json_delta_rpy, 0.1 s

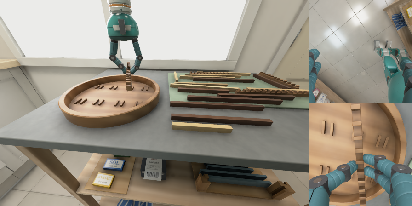R 493 -266 100, 0 0 -100, -57 -82 0, 7, tips 0 -13 145, 12 11 147, -12 12 146. L 321 403 312, 0 -1 -100, 0 -100 1, 126, tips 0 75 145, 12 -74 147, -12 -74 147. Base. Head -46 33. Camera 170 -64 194, 59 -61 -54, -72 -70 0

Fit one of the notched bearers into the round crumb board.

{"right": {"position": {"x": 14.6, "y": 20.4, "z": -8.1}, "rotation": {"roll": 0.6, "pitch": -0.1, "yaw": -4.7}, "grip": 0.00}}
